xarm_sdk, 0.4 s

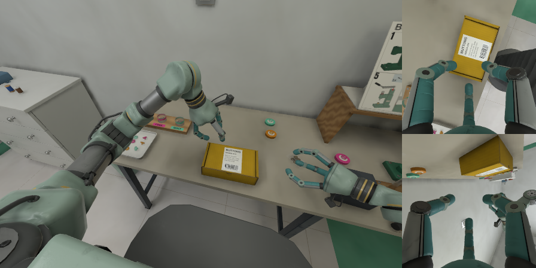R 488 -199 149, 53 79 -31, -54 60 59, 60, tips 0 -38 147, 33 19 146, -33 19 147. L 506 83 191, 14 -40 -91, -66 -72 21, 55, tips 0 36 146, 30 -17 147, -31 -18 147. Base. Head 16 45. Camera 103 22 596, 68 20 -71, 28 -96 0
right.set_servo_cartesian([487.8, -199.5, 148.7, 117.7, 48.1, 167.3])
right.set_gripper_position(357)
right.move_thumb(0.0, -38.3, 146.9)
right.move_index(32.6, 18.9, 146.5)
right.move_middle(-32.5, 18.7, 146.8)
left.set_servo_cartesian([506.4, 83.0, 191.3, 166.8, -21.5, -37.6])
left.set_gripper_position(327)
left.move_thumb(0.0, 35.5, 146.4)
left.move_index(30.5, -17.2, 146.9)
left.move_middle(-30.6, -17.9, 146.8)
base.move(0.0, 0.0, 0.0)
head.move(16.0, 45.0)

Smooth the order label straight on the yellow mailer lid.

right.set_servo_cartesian([487.9, -200.1, 148.4, 117.6, 48.0, 167.2])
right.set_gripper_position(359)
right.move_thumb(0.0, -38.3, 146.8)
right.move_index(33.0, 19.5, 146.4)
right.move_middle(-32.7, 18.6, 146.7)
left.set_servo_cartesian([482.2, 9.8, 140.1, 166.7, -21.3, -36.7])
left.move_thumb(0.0, 35.3, 146.5)
left.move_index(30.6, -17.2, 146.8)
left.move_middle(-31.2, -17.4, 146.6)
head.move(16.1, 45.0)
